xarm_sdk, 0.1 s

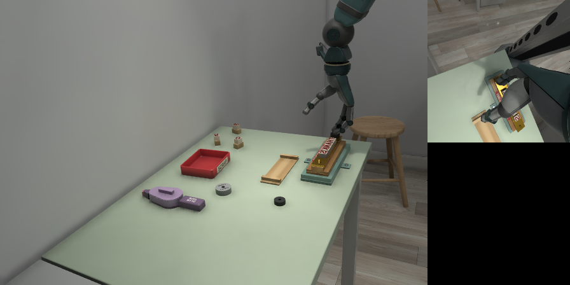R 302 -369 97, 53 -28 -80, -71 37 -60, 83, tips 15 -3 124, 22 95 125, 5 96 125. Base. Camera 917 449 473, -31 -87 -39, -92 37 -10
arm.set_servo_cartesian([302.4, -368.8, 96.7, -143.2, 0.1, -117.5])
arm.set_gripper_position(737)
arm.move_thumb(14.9, -2.8, 124.1)
arm.move_index(21.7, 94.7, 125.4)
arm.move_middle(4.7, 96.3, 125.3)
base.move(0.0, 0.0, 0.0)

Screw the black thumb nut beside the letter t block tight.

arm.set_servo_cartesian([295.6, -377.5, 90.7, -143.2, 0.1, -135.0])
arm.set_gripper_position(806)
arm.move_thumb(14.8, -2.7, 124.1)
arm.move_index(23.4, 108.0, 122.4)
arm.move_middle(4.2, 98.6, 125.3)
